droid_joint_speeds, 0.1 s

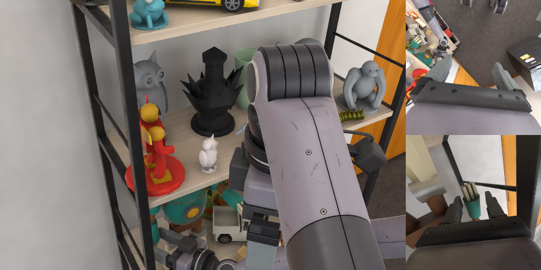R joints 36 24 -50 56 -64 -39 123, 679 -320 158, 97 -25 -6, 26 96 13, 53. L joints 125 -10 -79 48 -65 115 -113, 401 -51 586, 0 0 -100, 0 100 0, 94. Torso joints 294. Camera 385 272 968, 22 -77 -60, -96 -28 0

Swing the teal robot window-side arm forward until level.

[-0.08, 0.22, -0.17, 0.31, -0.02, 0.13, 0.12, 0.44, -0.01, 0.01, 0.00, 0.02, 0.00, -0.01, 0.01, 0.00, 0.004]
